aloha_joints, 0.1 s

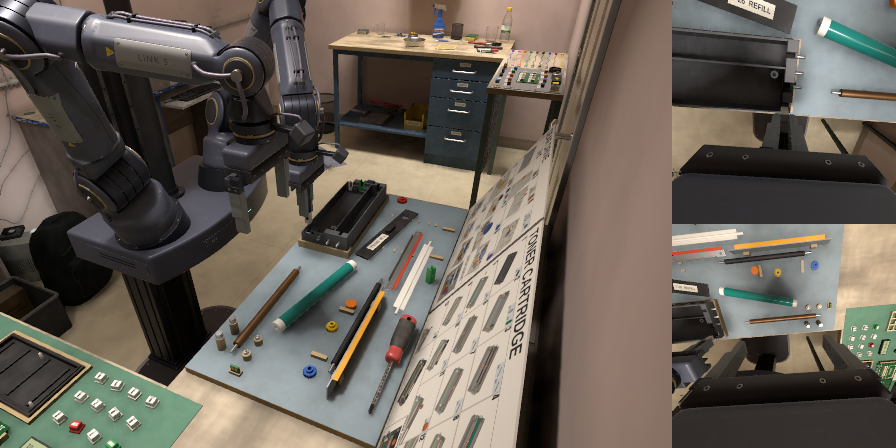R joints 6 15 20 90 -25 81 19, 442 -224 260, 0 0 -100, 0 -100 0, 110. L joints -25 36 12 105 -29 55 55, 388 5 111, 0 0 -100, 0 -100 0, 11. Torso joints 517. Base. Camera 818 -738 636, -36 75 -55, 91 42 -2
[-0.440, 0.628, 0.202, 1.840, -0.499, 0.956, 0.961, 0.10, 0.108, 0.265, 0.351, 1.577, -0.435, 1.418, 0.326, 1.00, 0.517, 0.000, 0.000, 0.000]

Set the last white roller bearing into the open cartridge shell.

[-0.443, 0.630, 0.199, 1.844, -0.504, 0.947, 0.966, 0.07, 0.108, 0.265, 0.351, 1.577, -0.435, 1.418, 0.326, 1.00, 0.517, 0.000, 0.000, 0.000]
